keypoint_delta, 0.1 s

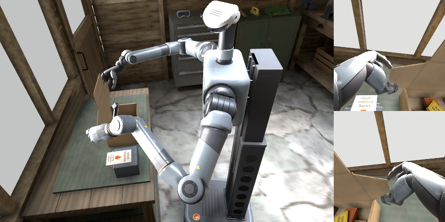R -396 700 1142, -11 71 -70, -99 1 16, 30, tips 17 14 124, 26 77 125, 6 43 75, -13 40 66. L -357 700 751, -26 72 65, 93 0 37, 31, tips 17 -14 124, 26 -78 125, 6 -44 75, -13 -40 66. Base. Camera 893, -4 62 78, 100 7 0

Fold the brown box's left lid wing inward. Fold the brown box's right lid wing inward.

R499507492494501502505500500t500502500i499494500m500500500r500500500 L498507507495500498505500501t500498500i499505500m500500500r500500500 B500500500
